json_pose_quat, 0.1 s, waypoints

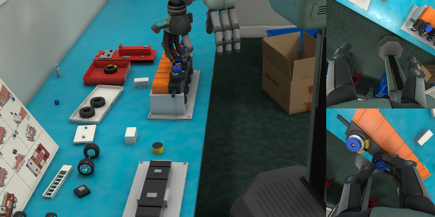R 459 -37 159, 0 0 -100, 43 -90 0, 22, tips 0 -19 144, 23 12 145, 0 20 147, -23 12 145. L 421 243 318, 0 0 -100, 0 -100 0, 126, tips 0 76 145, 23 -74 147, 0 -74 147, -23 -74 147. Base. Camera 826 1428 808, -17 -86 -49, -97 24 -7
{"right": {"position": [0.459, -0.037, 0.159], "rotation": [0.002, 0.976, 0.219, 0.001], "gripper": 0.022, "thumb": [0.000, -0.019, 0.144], "index": [0.023, 0.012, 0.145], "middle": [0.000, 0.020, 0.147], "ring": [-0.023, 0.012, 0.145]}, "left": {"position": [0.421, 0.243, 0.318], "rotation": [0.000, 1.000, 0.000, -0.001], "gripper": 0.126, "thumb": [0.000, 0.076, 0.145], "index": [0.023, -0.074, 0.147], "middle": [0.000, -0.074, 0.147], "ring": [-0.023, -0.074, 0.147]}, "base": [0.000, 0.000, 0.000]}

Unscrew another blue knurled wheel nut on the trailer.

{"right": {"position": [0.457, -0.038, 0.159], "rotation": [0.002, 0.800, 0.600, 0.000], "gripper": 0.007, "thumb": [0.000, -0.011, 0.141], "index": [0.023, 0.011, 0.145], "middle": [0.000, 0.011, 0.145], "ring": [-0.023, 0.011, 0.145]}, "left": {"rotation": [0.000, 1.000, 0.000, 0.000]}}
